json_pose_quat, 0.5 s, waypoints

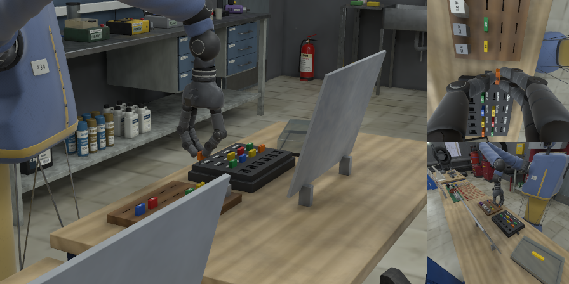R 667 -181 113, -3 0 -100, -97 26 3, 5, tips 0 -15 177, 15 13 178, -15 13 178. Base. Camera 1142 -1852 624, -25 93 -27, 97 26 1
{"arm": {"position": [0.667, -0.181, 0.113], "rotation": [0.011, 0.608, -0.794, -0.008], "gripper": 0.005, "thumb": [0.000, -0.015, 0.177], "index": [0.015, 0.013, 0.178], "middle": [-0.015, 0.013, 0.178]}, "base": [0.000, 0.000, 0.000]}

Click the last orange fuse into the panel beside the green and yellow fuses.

{"arm": {"position": [0.695, -0.096, 0.101], "rotation": [0.010, 0.608, -0.794, -0.013], "gripper": 0.000, "thumb": [0.000, -0.009, 0.174], "index": [0.015, 0.008, 0.177], "middle": [-0.015, 0.008, 0.177]}, "base": [0.000, 0.000, 0.001]}
